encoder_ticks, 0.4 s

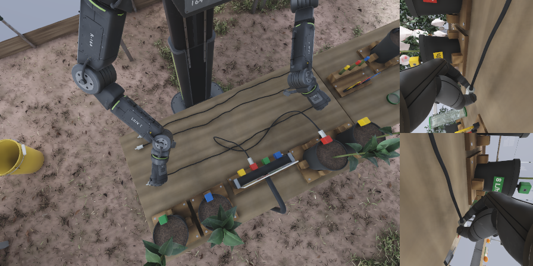R joints 3 43 -39 86 -25 -59 42, 439 -418 36, 2 -71 -70, 100 4 -1, 3, tips 13 29 104, 13 52 105, 5 37 54, -8 34 49, -18 33 44. L joints 0 35 -33 89 -30 -63 36, 437 378 43, 1 71 -71, -100 2 1, 4, tips 13 -27 104, 13 -51 105, 6 -37 53, -8 -35 48, -18 -34 44. Torso joints 896. Base. Camera 548 -242 809, -26 10 -96, 42 91 -2
2085,2534,1601,3021,1760,1381,2526,3,13,29,104,13,52,105,5,37,54,-8,34,49,-18,33,44,2045,2452,1672,3065,1712,1333,2461,4,13,-27,104,13,-51,105,6,-37,53,-8,-35,48,-18,-34,44,896,0,0,2048

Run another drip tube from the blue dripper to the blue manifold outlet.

2060,2698,1574,3199,1841,1430,2392,0,13,42,100,15,40,101,5,38,53,-9,35,47,-18,34,43,1994,2660,1688,3335,1871,1350,2321,0,13,-42,99,15,-37,100,6,-38,53,-9,-36,47,-18,-34,44,897,0,0,2048
